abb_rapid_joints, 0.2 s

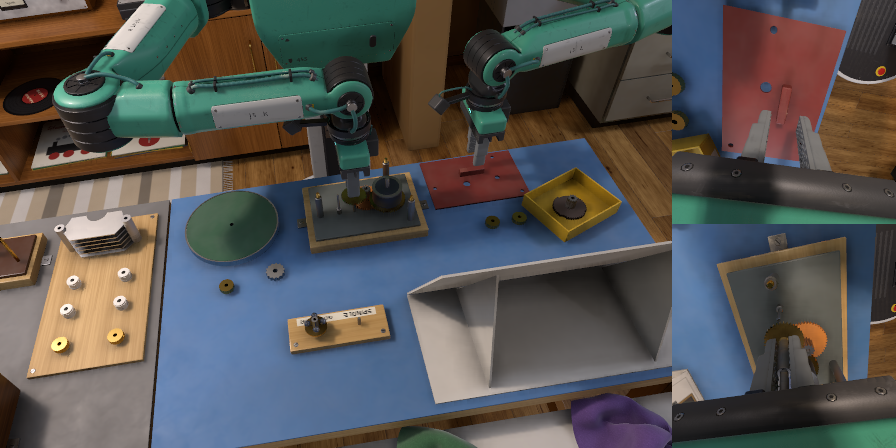R joints 90 23 -91 114 89 -90 0, 464 -17 92, 0 -1 -100, -100 -2 0, 11. L joints 80 61 -87 138 82 -90 -11, 385 233 58, 0 0 -100, -100 -2 0, 28. Torso joints 590. Base. Camera 1145 -76 784, -65 2 -76, 12 99 -7
T_ROB_R: MoveAbsJ [89.8,22.7,-91.0,113.8,89.0,-89.5,0.0], vmax, fine, tool0;
T_ROB_R: g_MoveTo 11.5;
T_ROB_L: MoveAbsJ [79.8,60.5,-87.2,137.9,82.0,-89.7,-11.3], vmax, fine, tool0;
T_ROB_L: g_MoveTo 28.0;
Set_torso [589.9];
Set_base [0.0,0.0,0.0];

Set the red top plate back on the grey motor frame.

T_ROB_R: MoveAbsJ [89.6,22.7,-91.1,113.8,88.9,-89.4,0.0], vmax, fine, tool0;
T_ROB_R: g_MoveTo 0.0;
